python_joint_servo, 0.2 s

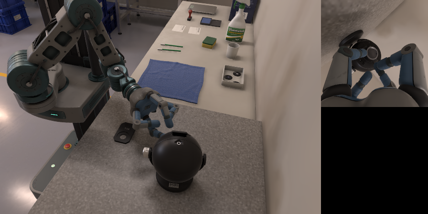R joints -30 -101 42 130 83 -14 72, 232 548 107, 56 82 -9, -8 16 98, 31, tips 0 -41 158, 21 0 124, 0 9 153, -21 0 124. Torso joints 532. Camera 687 641 594, -72 -19 -66, -28 96 3
arm.servo_j([-0.518, -1.764, 0.728, 2.274, 1.440, -0.242, 1.248])
arm.gripper.move(0.031)
arm.move_thumb(0.000, -0.041, 0.158)
arm.move_index(0.021, 0.000, 0.124)
arm.move_middle(0.000, 0.009, 0.153)
arm.move_ring(-0.021, 0.000, 0.124)
torso.move(0.532)

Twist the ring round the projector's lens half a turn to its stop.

arm.servo_j([-0.518, -1.764, 0.728, 2.274, 1.439, -0.242, 1.247])
arm.gripper.move(0.039)
arm.move_thumb(0.000, -0.042, 0.157)
arm.move_index(0.021, 0.000, 0.125)
arm.move_middle(0.000, 0.018, 0.154)
arm.move_ring(-0.021, 0.000, 0.125)
